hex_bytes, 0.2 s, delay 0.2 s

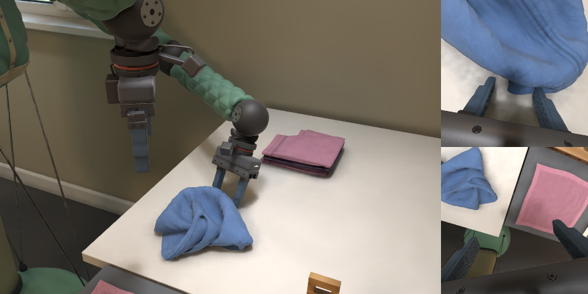R -121 313 590, -1 100 0, 12 0 -99, 110. L 11 607 859, -29 91 -31, -74 0 68, 57. Base. Camera 622, 0 47 88, 100 0 0

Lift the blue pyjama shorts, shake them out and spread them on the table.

8008008008008008000008197FB813800800800A6B800800800
